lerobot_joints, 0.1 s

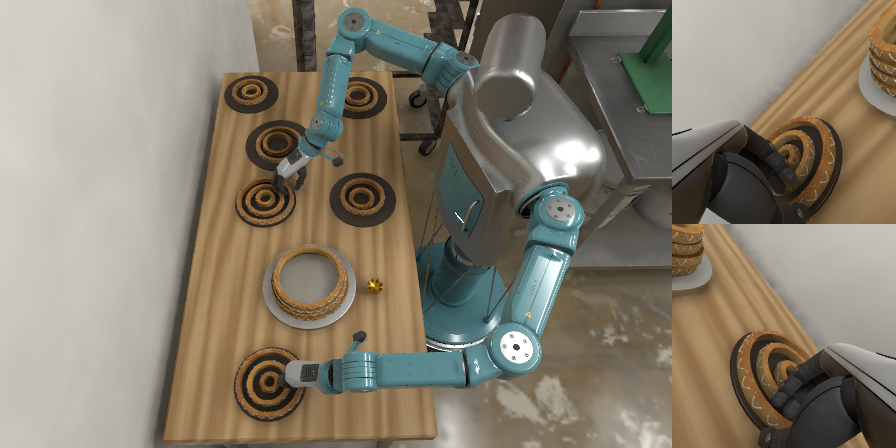R joints 114 46 -122 112 44 -49 82, 564 -197 903, 9 1 -100, 99 13 9, 23, tips 15 27 124, 21 66 126, 4 65 125. L joints 89 51 -82 67 90 -45 -9, 670 345 921, 8 -4 -100, -92 38 -9, 22, tips 15 -28 124, 21 -66 125, 4 -65 125. Torso joints 261. Base. Camera 679 612 1976, -16 -51 -84, -96 29 1
{"right_j1.pos": 113.7, "right_j2.pos": 46.1, "right_j3.pos": -122.4, "right_j4.pos": 111.9, "right_j5.pos": 44.5, "right_j6.pos": -49.3, "right_j7.pos": 81.7, "right_grip.pos": 24, "right_thumb_x.pos": 14.9, "right_thumb_y.pos": 27.5, "right_thumb_z.pos": 124.5, "right_index_x.pos": 21.1, "right_index_y.pos": 66.1, "right_index_z.pos": 125.6, "right_middle_x.pos": 3.6, "right_middle_y.pos": 65.0, "right_middle_z.pos": 124.9, "left_j1.pos": 88.7, "left_j2.pos": 50.7, "left_j3.pos": -82.0, "left_j4.pos": 67.1, "left_j5.pos": 90.5, "left_j6.pos": -45.3, "left_j7.pos": -9.2, "left_grip.pos": 23, "left_thumb_x.pos": 15.3, "left_thumb_y.pos": -28.1, "left_thumb_z.pos": 124.3, "left_index_x.pos": 21.1, "left_index_y.pos": -65.8, "left_index_z.pos": 125.3, "left_middle_x.pos": 3.9, "left_middle_y.pos": -65.4, "left_middle_z.pos": 125.2, "t1.pos": 261.3, "forward.pos": 0.0, "left.pos": 0.0, "turn_left.pos": 0.0}

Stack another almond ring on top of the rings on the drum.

{"right_j1.pos": 112.7, "right_j2.pos": 46.0, "right_j3.pos": -122.3, "right_j4.pos": 111.5, "right_j5.pos": 43.5, "right_j6.pos": -49.1, "right_j7.pos": 82.2, "right_grip.pos": 24, "right_thumb_x.pos": 14.6, "right_thumb_y.pos": 27.2, "right_thumb_z.pos": 124.2, "right_index_x.pos": 21.1, "right_index_y.pos": 66.2, "right_index_z.pos": 125.6, "right_middle_x.pos": 3.6, "right_middle_y.pos": 65.4, "right_middle_z.pos": 124.6, "left_j1.pos": 88.7, "left_j2.pos": 50.6, "left_j3.pos": -82.0, "left_j4.pos": 67.0, "left_j5.pos": 90.5, "left_j6.pos": -45.3, "left_j7.pos": -9.3, "left_grip.pos": 23, "left_thumb_x.pos": 15.4, "left_thumb_y.pos": -27.9, "left_thumb_z.pos": 124.3, "left_index_x.pos": 21.1, "left_index_y.pos": -65.8, "left_index_z.pos": 125.2, "left_middle_x.pos": 3.9, "left_middle_y.pos": -64.8, "left_middle_z.pos": 125.4, "t1.pos": 261.3, "forward.pos": 0.0, "left.pos": 0.1, "turn_left.pos": 0.0}
